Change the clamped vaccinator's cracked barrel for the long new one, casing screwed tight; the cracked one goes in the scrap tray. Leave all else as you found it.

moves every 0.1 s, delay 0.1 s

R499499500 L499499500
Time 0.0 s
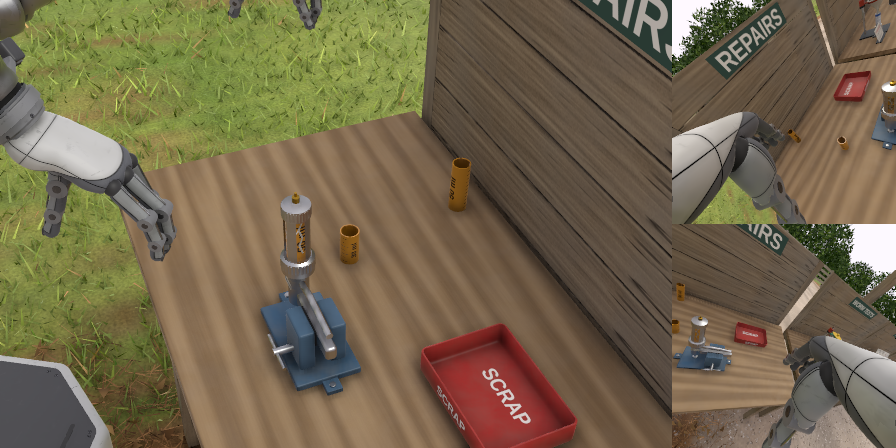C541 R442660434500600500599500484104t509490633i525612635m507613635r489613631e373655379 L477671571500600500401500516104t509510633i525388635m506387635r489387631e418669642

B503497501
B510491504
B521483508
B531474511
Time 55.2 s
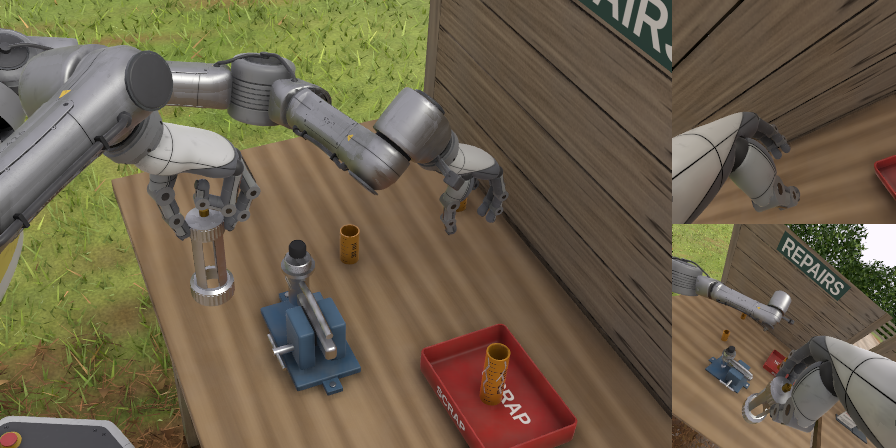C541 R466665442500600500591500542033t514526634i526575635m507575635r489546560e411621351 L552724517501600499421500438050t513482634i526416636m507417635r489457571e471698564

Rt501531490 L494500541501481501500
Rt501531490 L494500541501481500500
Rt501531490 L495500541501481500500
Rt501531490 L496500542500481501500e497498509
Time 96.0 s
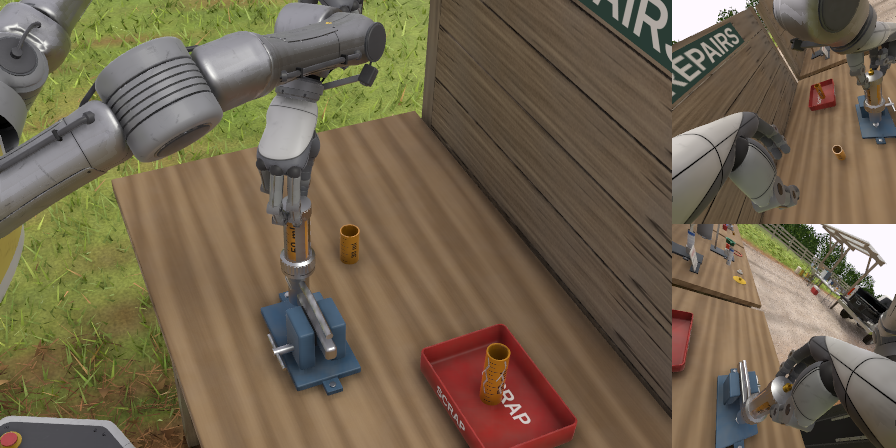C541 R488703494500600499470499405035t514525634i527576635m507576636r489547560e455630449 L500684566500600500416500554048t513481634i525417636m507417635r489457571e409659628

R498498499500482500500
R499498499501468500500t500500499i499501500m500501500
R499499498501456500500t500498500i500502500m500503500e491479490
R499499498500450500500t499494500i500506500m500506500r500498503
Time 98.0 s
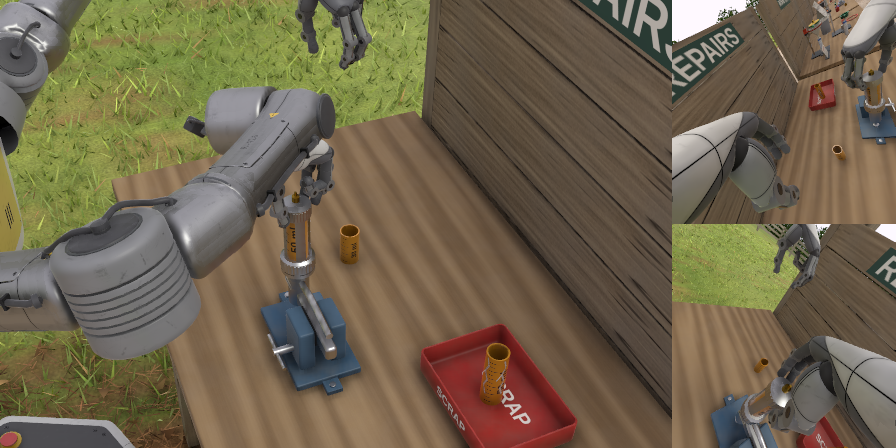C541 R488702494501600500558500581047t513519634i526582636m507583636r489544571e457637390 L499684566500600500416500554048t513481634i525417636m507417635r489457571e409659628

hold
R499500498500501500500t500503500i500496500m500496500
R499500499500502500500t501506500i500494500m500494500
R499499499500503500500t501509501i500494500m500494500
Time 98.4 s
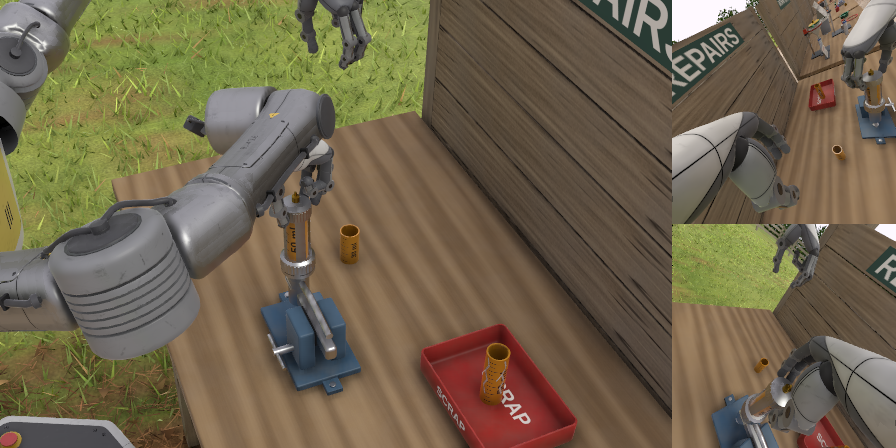C541 R488702494500600500559500581043t514521634i526580636m507580636r489544571e457637390 L500684566500600500416500554048t513481634i525417636m507417635r489457571e409659628

R499499499500504500500t501504500i500494500m500494500
R499500499500509500500t500505499i499496499m500496499
R498500499500517500500t502520494i498489497m499490496r500500498
R498500499500532500500t503534488i498484495m499484493r500500497
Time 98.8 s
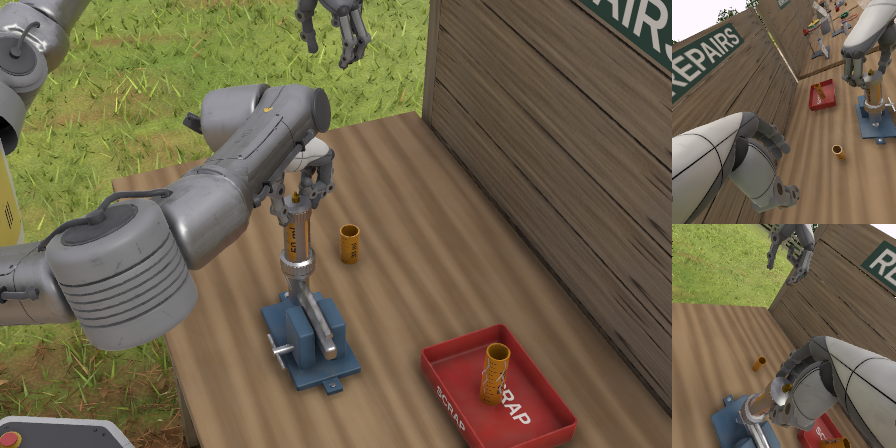C541 R488702494500600500567500574036t514524634i526576636m507576636r489544571e456632392 L500684566500600500416500554048t513481634i525417636m507417635r489457571e409659628

R498499499500545500500t504537486i498481494m499482492r500500497
R498499500499550499500t504538486i497479494m500481493r500500497
R499499500499551499500t504537486i497479494r500500497e492474556
R499499500499551499500t503536486i497480494r500500497
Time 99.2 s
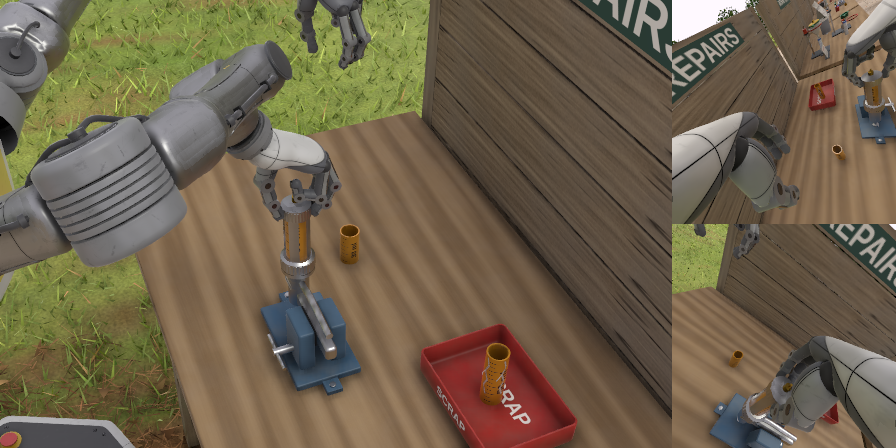C541 R488703494500600500598500518033t515526634i526575635m507575635r489544567e452619411 L499684566500600500416500554048t513481634i525417636m507417635r489457571e409659628

R499499500499551499500t503534488i498482495m499483494r500501497
R499499499499551500500t502530490i498484496m499485495r500501497
R499499499499551500500t502528491i498485496m499486495r500501497e499505549
R499499499499551500500t502526493i497487497m500488496
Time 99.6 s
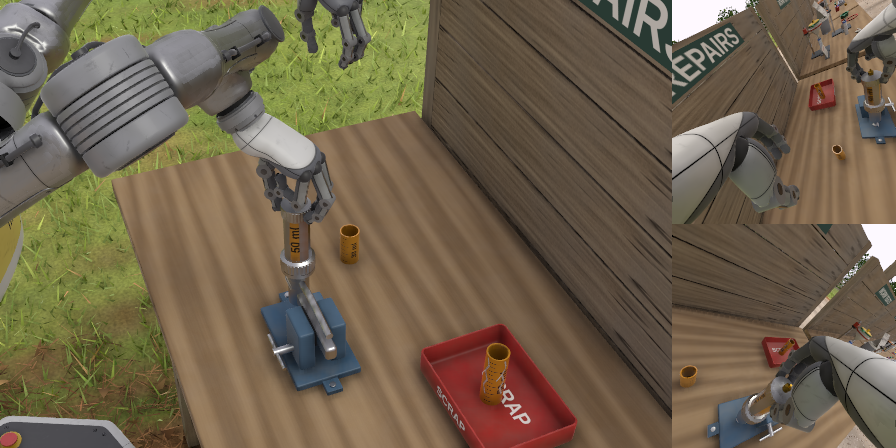C541 R488703494500600500584500445033t514525634i527575635m507575635r489545563e451617432 L499684566500600500416500554048t513481634i525417636m507417635r489457571e410659628

R498499499500551500500t502524493i497488497m500489496r500501498
R498499499500552500500t501522494
R498499499499551500500t501522494i498488497m500490496r500501499e503519531
R498499499499550500500t502524493i498487497m500489496e502517527
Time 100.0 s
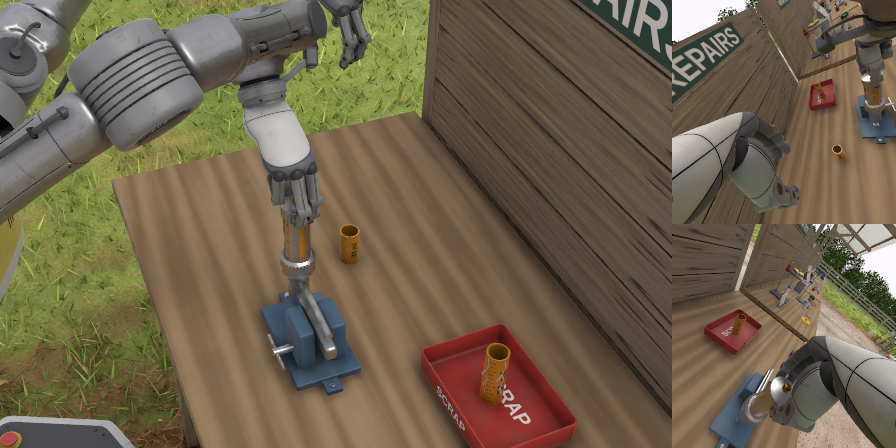C541 R488703494500600500522500402034t514525634i526575635m507575635r489546561e453624446 L500684566500600500416500554048t513481634i525417636m507417635r489457571e410659628

R498499499500547500500t502527492i498486496m499488496
R499499499501529500500t502528491i498485496m499487495
R499499499500510500500t502529491i498484496m499486495
R498499499500501500500t502530491
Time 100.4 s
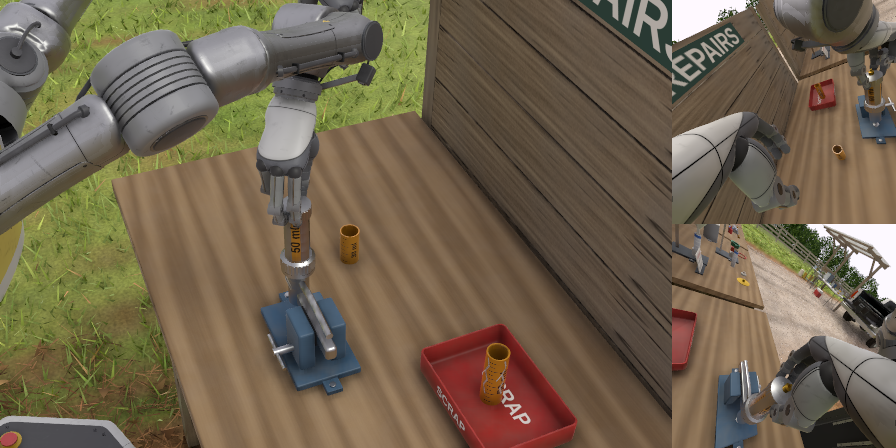C541 R488703494500600500468500405033t514525634i526575635m506575635r489546560e455629449 L500684566500600500416500554048t513481634i525417636m507417635r489457571e410659628

Rt502530491
Rt501523494i498488497m500489497
R498499499500499500500t500508498i499496499m500496499
R498498499500497500500t500499500i500501500m500500499
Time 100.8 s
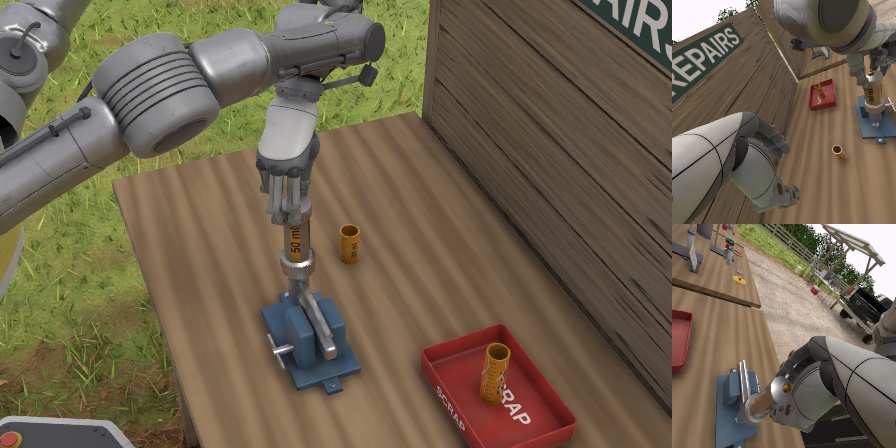C541 R488703494500600499469499405034t514525634i526575636m506575636r489546560e455629449 L500684566500600500416500554048t513481634i525417636m507417635r489457571e410659628

R498498499500491500500m500501500
R499499499501482500500
R499499499501468500500t500499500i500501500m500501500e492485497
R499499498500457500500t500498500i500502500m500503500
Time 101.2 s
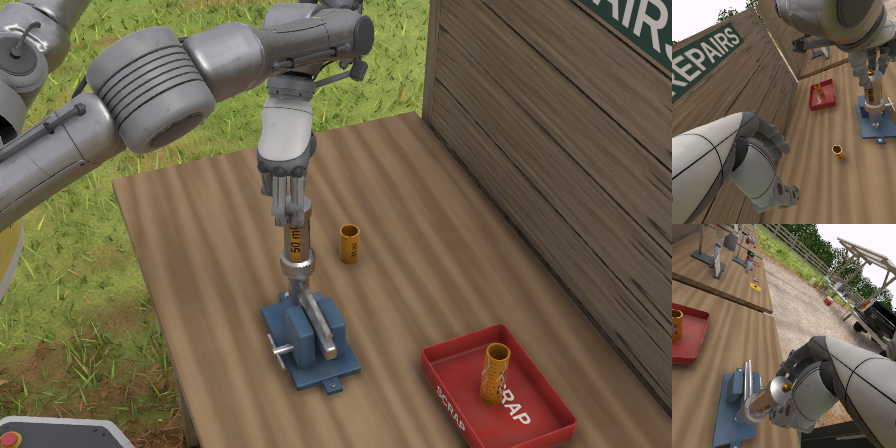C541 R488703494500600500496500400038t514523634i527577636m506577636r489546560e453625448 L500684566500600500416500554048t513481634i525417636m507417635r489457571e410659628

R499498499500451499500t499495500i499506500m500506500r500499503
R499498499500450499500i499505500m500505500r500498506
R499498498500451500500t500498500i499503500r500497507
R499498498500450500500r500499506e497485467
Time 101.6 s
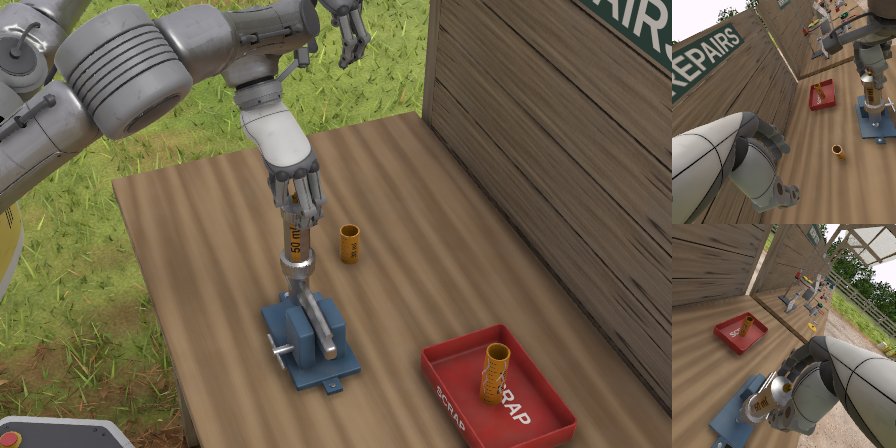C541 R488702494500600500565500424048t513519634i526583636m506582636r489544566e450616438 L499684566500600500416500554048t513481634i525417636m507417635r489457571e410659628

R499499499500451500500t500501500i500499500r500500505
R498499499501451500500r500500503
R499500499501451500500
R500499498501450500500r500500501e506511448
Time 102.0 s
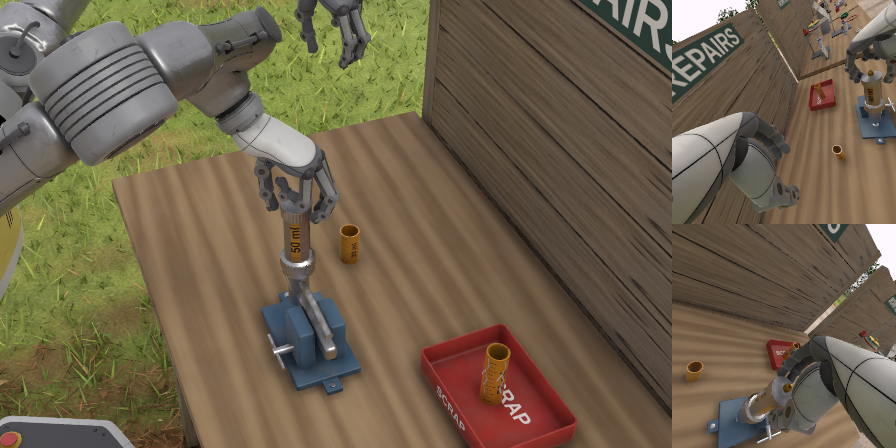C541 R488702494500600499599500488047t513519634i526582636m506583636r489543571e450614420 L499684566500600500416500554048t513481634i525417636m507417635r489457571e410659628

R499499498501450500500
R499499498501451501500
R500500498501452501500
R501500498501455501500
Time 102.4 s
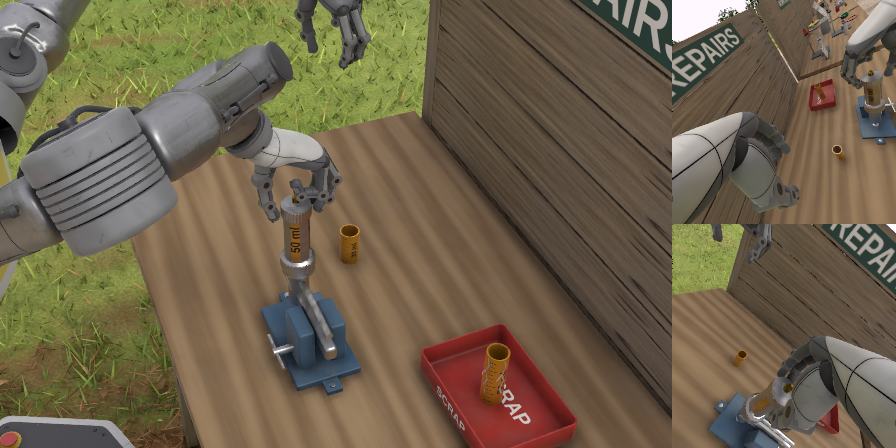C541 R488702494500600499581500559047t513519634i526582636m506583636r489544571e453625398 L499684566500600500416500554048t513481634i525417636m507417635r489457571e409659628

R501499498502471500500
R501500499502489501500
hold
hold
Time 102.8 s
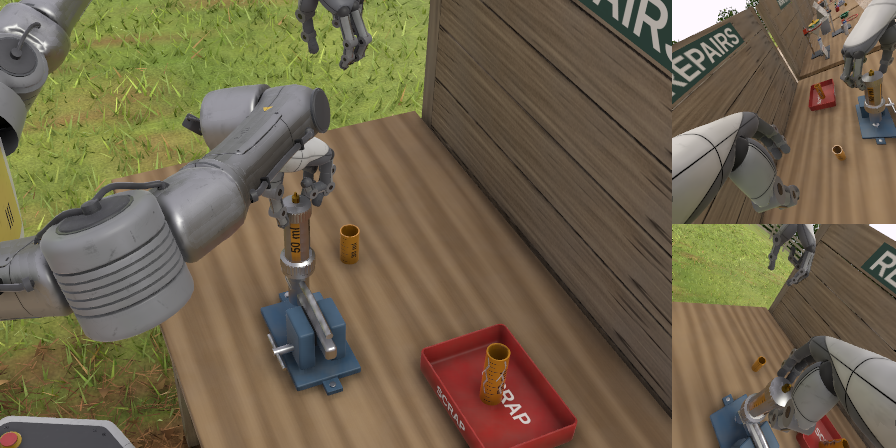C541 R488702494501600500562500578047t513519634i526582636m506583636r489544571e456633391 L500684566500600500416500554048t513481634i525417636m507417635r489457571e409659628

hold
R499499498
R498499498500500500500
hold
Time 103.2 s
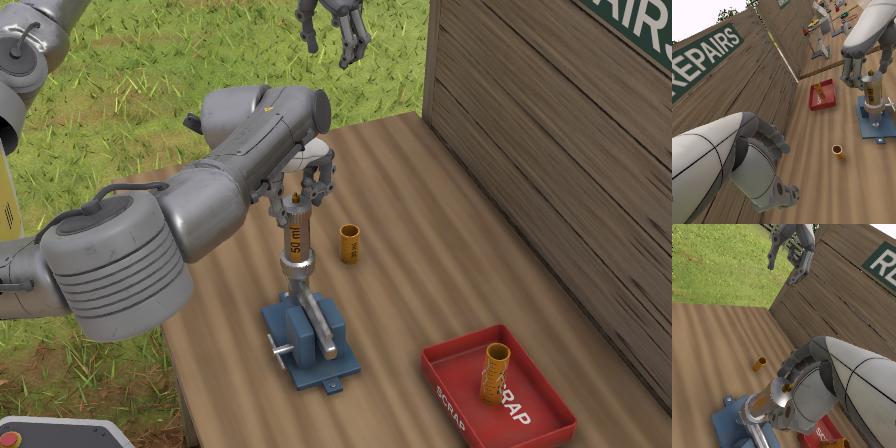C541 R488702494500600500562500578047t513519634i526582636m506583636r489544571e456633391 L500684566500600500416500554048t513481634i525417636m507417635r489457571e409659628

hold
R499499499
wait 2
R499499499500501500500t501503500i500496500m500496500
R499499499500502500500t501507500i500492500m500493500
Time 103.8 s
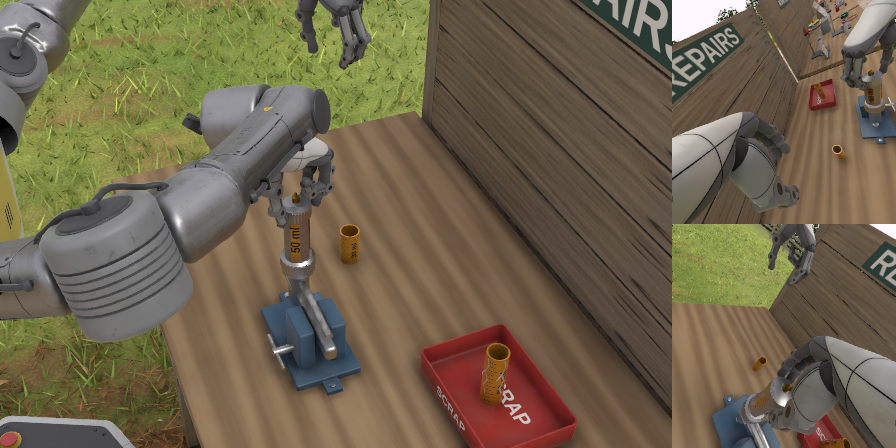C541 R488702494500600500563500578045t514520634i526581636m506582636r489544571e455633391 L500684566500600500416500554048t513481634i525417636m507417635r489457571e409659628

R499500499500503500500t502509500i500490500m500490500
R499500499500504500500t502510500i500497500m500490500e498493503
R499500499500509499500t500506499i499495499m500497499e496487509
R498500499500518500500t502521494i498488496m500491495r500500497
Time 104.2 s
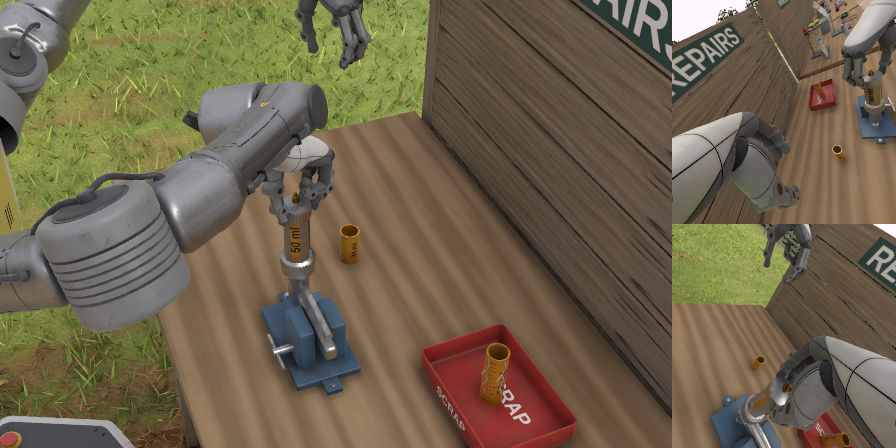C541 R488702494500600500569500573035t514524635i526576636m506576637r489544571e454629393 L500684566500600500416500554048t513481634i525417636m507417635r489457571e409659628

R498500499500532500500t504535487i498481494m500484492
R498500499500545500500t504538485i497478493m500482492r500500497
R498499500499551499500t504537486r500500497
R499499500499553499500t504537486m499482493r500500497e492477559
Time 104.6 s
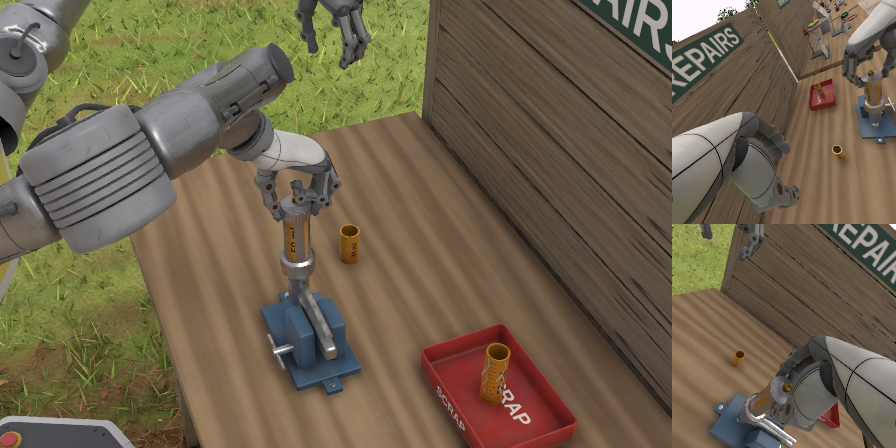C541 R488703494499600500598500521033t515526634i526575635m507575635r489544567e451617409 L499684566500600500416500554048t513481634i525417636m507417635r489457571e409659628

R499499500499553499500t504536486r500500497
R499499499499553500500t504537485r500501497
R499499499499553500500t504537485r500501497e497503553
R499499499499552500500t504537486r500501497
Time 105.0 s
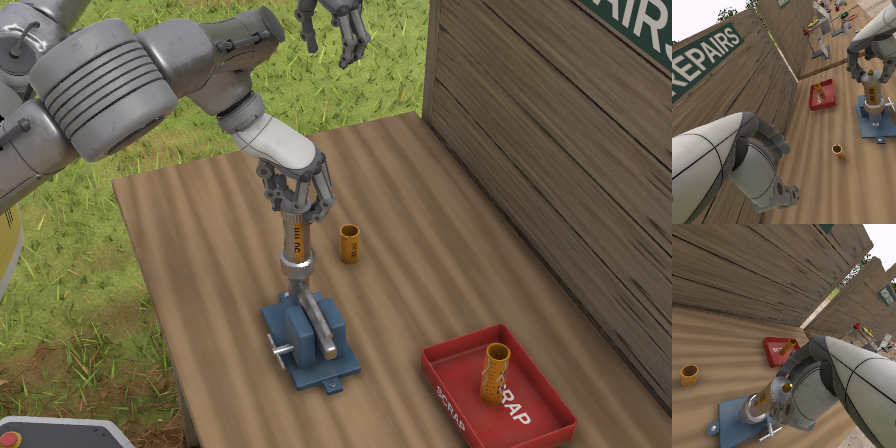C541 R488703494500600500584501446033t515526634i526575635m507575635r489545563e449614432 L500684566500600500416500554048t513481634i525417636m507417635r489457571e410659628

R499499499499552500500t504537486i497479494r500501497
R499499499500551500500t504537486
R498499499500542500500t504538486r500501499
R498499499499532500500t504538486
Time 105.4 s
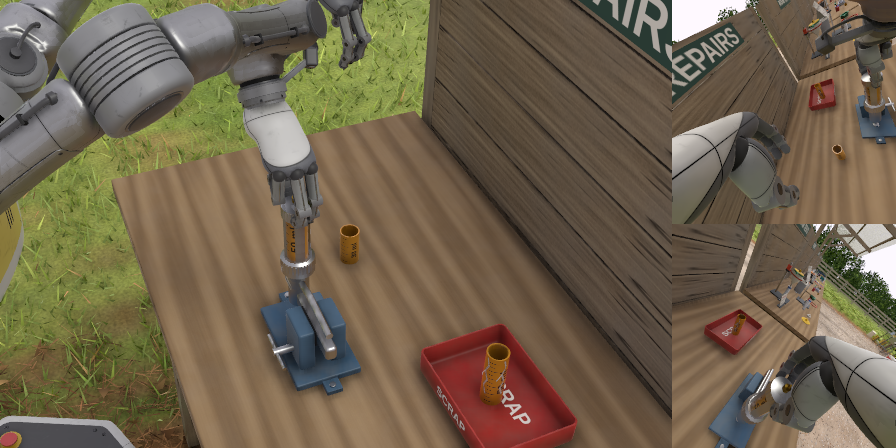C541 R488703494500600500528500404033t514526634i526575636m507575635r489546560e451620445 L500684566500600500416500554048t513481634i525417636m507417635r489457571e410659628

R498499499499528500500t504538485
R498499499500527500500t504538485e505514511
R499499498501527500500t504538485
R498499498500526501500t504538485
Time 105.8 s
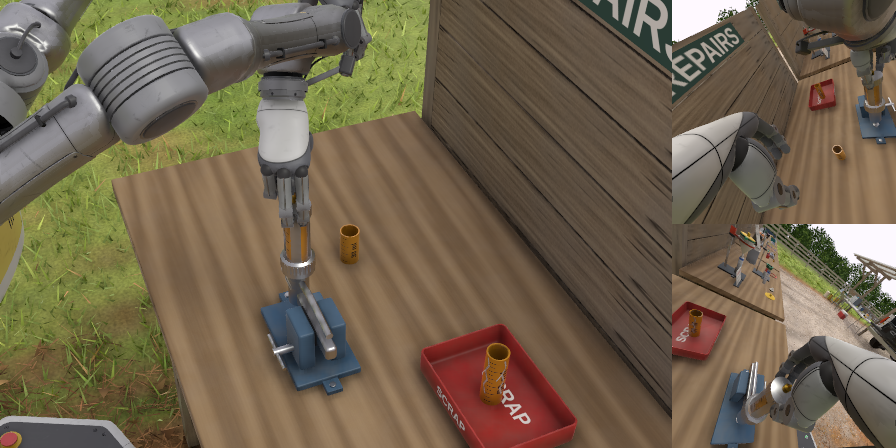C541 R489703494501600500488500401033t514525634i527573636m507576635r489546560e453625449 L500684566500600500416500554048t513481634i525417636m507417635r489457571e410659628

R497499499500517501500t504538485i496482494
Rt504538485
Rt504538486
Rt504538486i497484495
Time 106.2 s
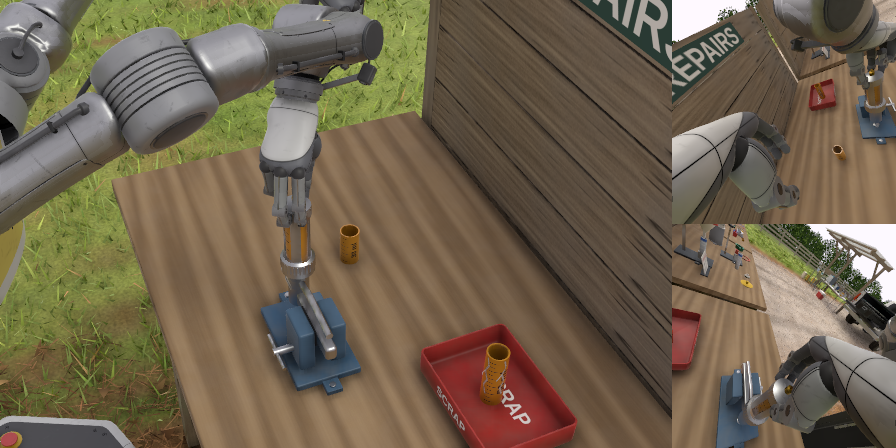C541 R489703494500600499474499403033t514525634i527572635m507576635r489546560e454628450 L500684566500600500416500554048t513481634i525417636m507417635r489457571e409659628

R498499499500500500500t504538486
Rt504538485
Rt504538486
Rt504538486
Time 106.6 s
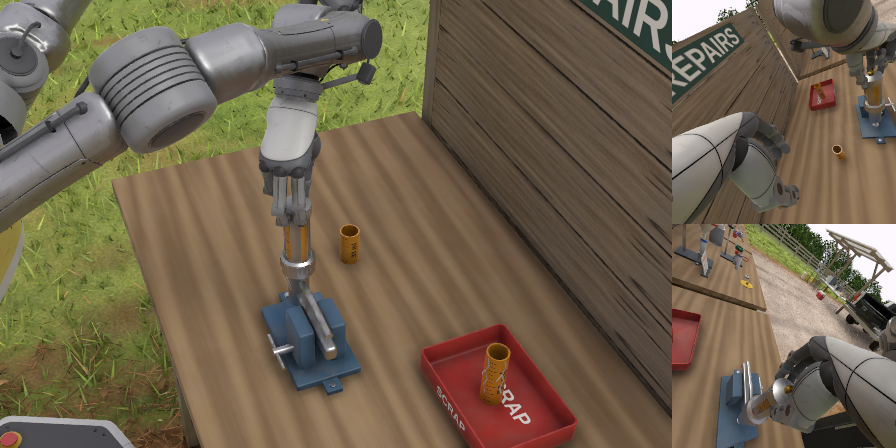C541 R489703494500600499474499403033t514525634i527572635m507576635r489546560e454628450 L499684566500600500416500554048t513481634i525417636m507417635r489457571e409659628

R499499499500500500500t504538486
Rt504538486
Rt505538485
Rt505538485
Rt504537487
R497499499t502518495i498492498m500491497
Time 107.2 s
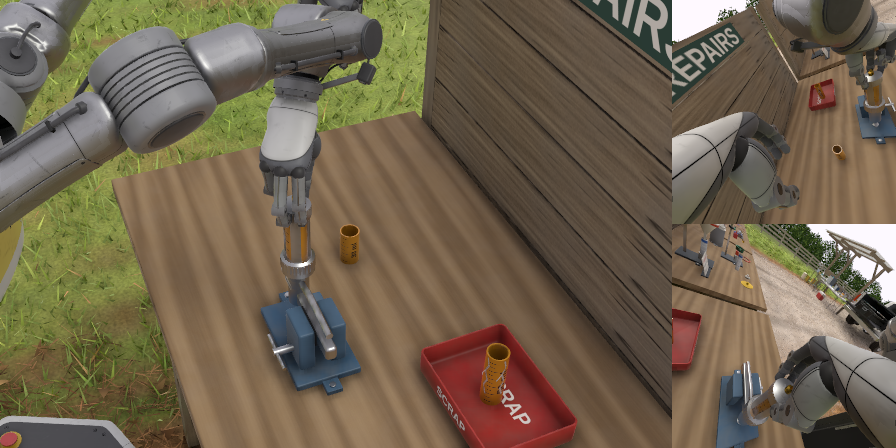C541 R489703494500600499474499403033t514526634i527572635m507576635r489546560e454628450 L499684566500600500416500554048t513481634i525417636m507417635r489457571e410659628

R495498499501501500500t500499500i500500501m500499500
R495498499501501501500i500501500m500501500
hold
Rt500501500i500500499m500501500
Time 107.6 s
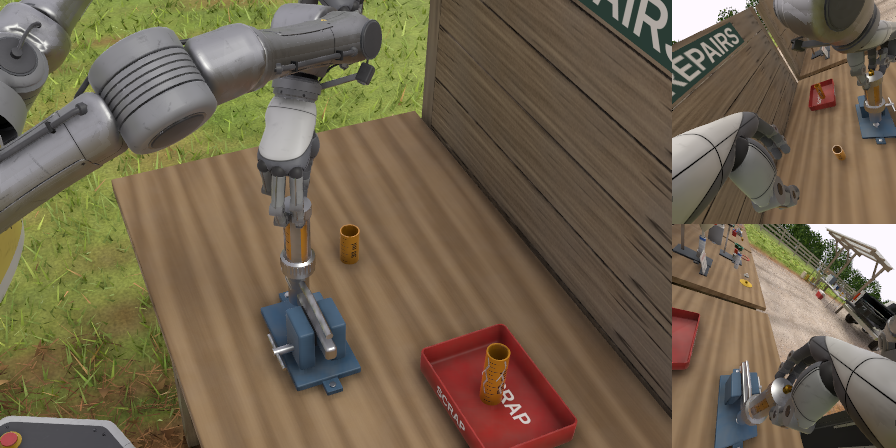C541 R488702494500600500474499404037t514522634i528575636m507577635r489546560e454628449 L500684566500600500416500554048t513481634i525417636m507417635r489457571e410659628

Rt500500499i500501500m500502500
Rt499496499i499505499m500505500r500500501
Rt499493500i499509500m500508500r500498505
Rt499491500i498511500m500510500r500499506
Rt499492500i499510500m500511500r500499506
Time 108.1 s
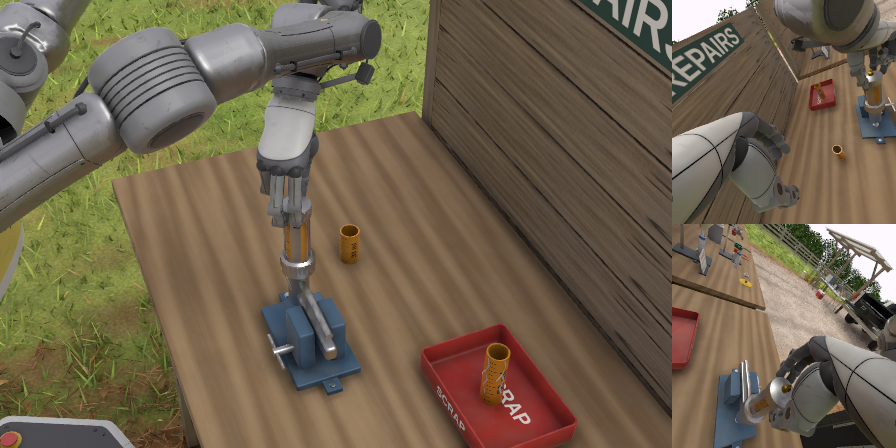C541 R488702494499600500474499404050t513517634i527582635m507584635r489545564e454628449 L499684566500600500416500554048t513481634i525417636m507417635r489457571e410659628

Rt499492500i499510500m500511500r500499506
Rt499491500i500510500m500511500
Rt498490500i500510500m500511500
Rt498490500i500510500m500511500r500500501
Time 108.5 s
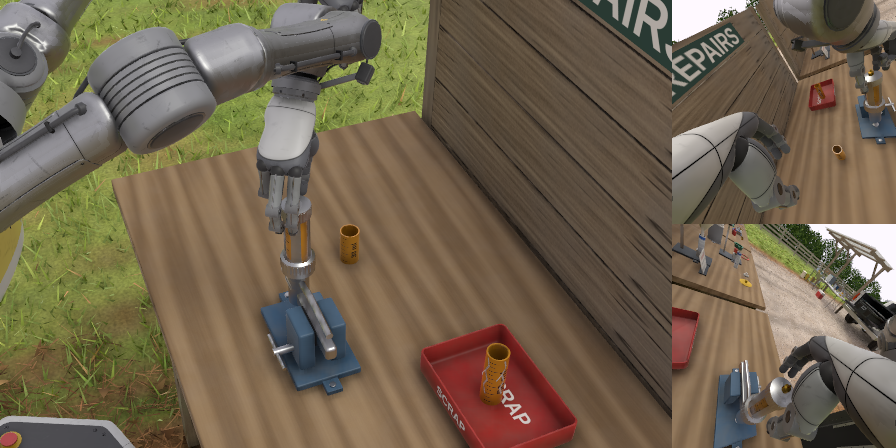C541 R488702494500600500474499404074t511507634i526596636m507598635r489544570e454628449 L499684566500600500416500554048t513481634i525417636m507417635r489457571e410659628

Rt498489500i500510500m500511500
Rt498490500m500509500
Rt499492500i500507500
Ri500506499
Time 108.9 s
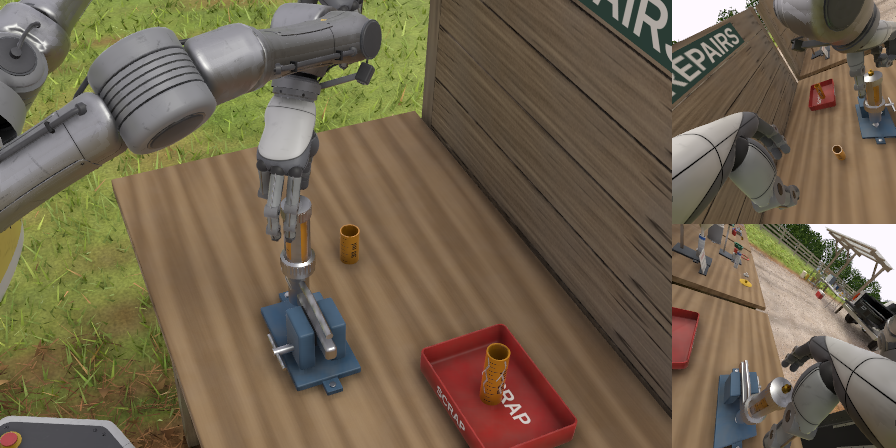C541 R488702494500600500474499404101t509492634i526608635m507612636r489544571e454628449 L499684566500600500416500554048t513481634i525417636m507417635r489457571e410659628

hold
Ri500501500
hold
R498498499
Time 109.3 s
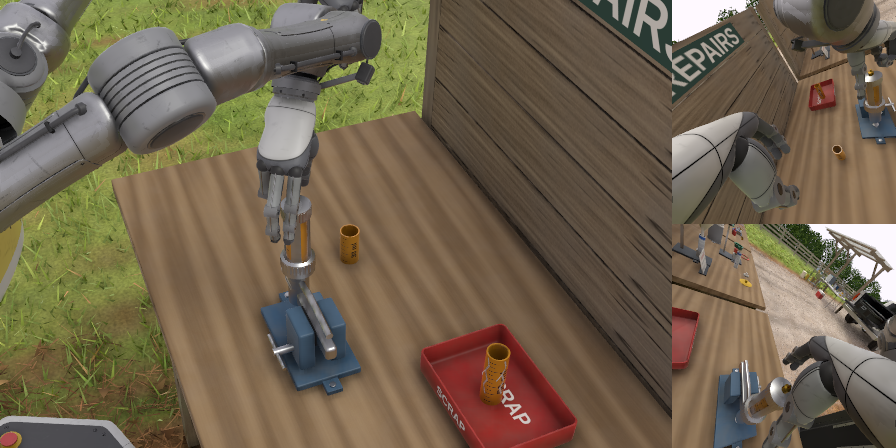C541 R488702494500600500474499404104t509490633i526613635m507613635r489544571e454628449 L499684566500600500416500554048t513481634i525417636m507417635r489457571e410659628

hold
R499497499
R499490499
R499479499
